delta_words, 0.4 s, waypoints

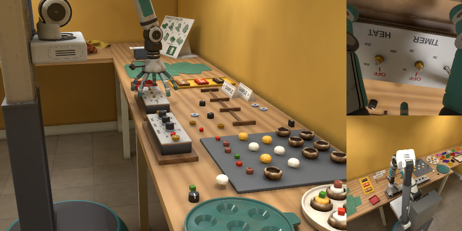R -88 471 1710, 0 100 -3, 56 3 83, 158, tips 0 -103 138, 98 -32 138, 61 84 139, -60 83 139, -98 -32 138. Base. Camera 528, 0 32 95, 100 1 0

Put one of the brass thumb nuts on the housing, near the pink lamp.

R left 2 up 13 near 1t500506504i495501504m495493505r504494505l507502504 B500500500
